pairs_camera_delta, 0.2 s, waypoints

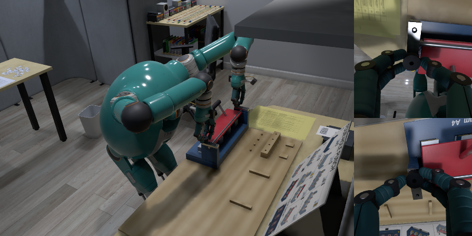R 108 76 1226, 7 85 52, 60 -45 66, 18, tips 0 -18 144, 12 17 146, -12 18 146. L 280 -72 1448, 8 85 52, -50 48 -72, 19, tips 0 19 145, 12 -18 147, -12 -18 146. Base. Camera 852, -7 -85 -52

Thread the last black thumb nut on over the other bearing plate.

R: position x=-1 y=+0 z=+0 rotation rx=+2.0 ry=+22.7 rz=+13.7 grip=-15 thumb thumb_x=+0 thumb_y=+8 thumb_z=-3 index index_x=+0 index_y=-6 index_z=-2 middle middle_x=+0 middle_y=-8 middle_z=-3 | L: position x=+1 y=+0 z=+0 rotation rx=+2.1 ry=+24.3 rz=+14.9 grip=-15 thumb thumb_x=+0 thumb_y=-8 thumb_z=-3 index index_x=+0 index_y=+8 index_z=-3 middle middle_x=+0 middle_y=+6 middle_z=-2 | base forward=-1 left=+0 turn_left=+0.0
